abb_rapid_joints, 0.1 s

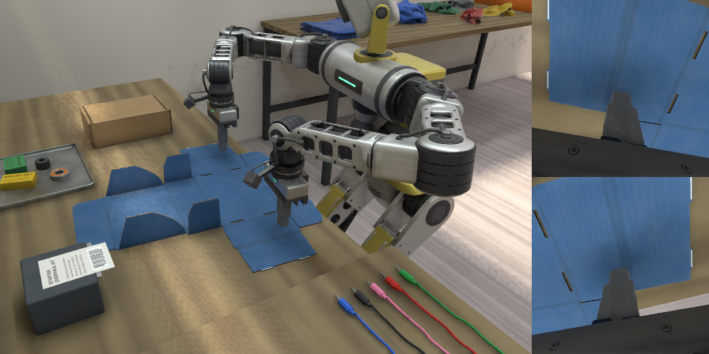R joints 89 55 -91 122 90 -87 66, 371 -193 38, 1 3 -100, 0 -100 -3, 0. L joints 100 54 -103 121 93 -81 67, 371 188 38, 0 -4 -100, 0 -100 4, 0. Torso joints 279. Base. Camera 731 882 607, -36 -78 -51, -91 41 1
T_ROB_R: MoveAbsJ [89.5,55.4,-90.5,121.7,89.6,-87.5,66.3], vmax, fine, tool0;
T_ROB_R: g_MoveTo 0.0;
T_ROB_L: MoveAbsJ [99.9,53.8,-102.6,121.5,93.3,-81.1,66.6], vmax, fine, tool0;
T_ROB_L: g_MoveTo 0.0;
Set_torso [278.6];
Set_base [0.0,0.0,0.0];

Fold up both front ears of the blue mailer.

T_ROB_R: MoveAbsJ [88.5,60.9,-91.0,130.7,88.2,-88.4,69.8], vmax, fine, tool0;
T_ROB_R: g_MoveTo 0.2;
T_ROB_L: MoveAbsJ [99.6,59.3,-103.5,130.7,90.6,-82.3,70.6], vmax, fine, tool0;
